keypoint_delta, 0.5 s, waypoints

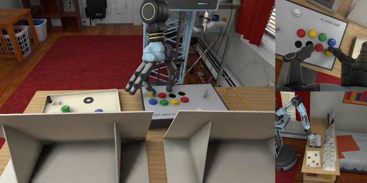R 91 449 637, 11 92 -38, -94 -3 -33, 43, tips 0 -34 176, 30 125 157, 0 32 178, -30 125 156. Camera 537, 0 59 81, 100 0 0

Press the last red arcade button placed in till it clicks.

R485503504478496473487482477t500500500i500500500m500500500r500499501
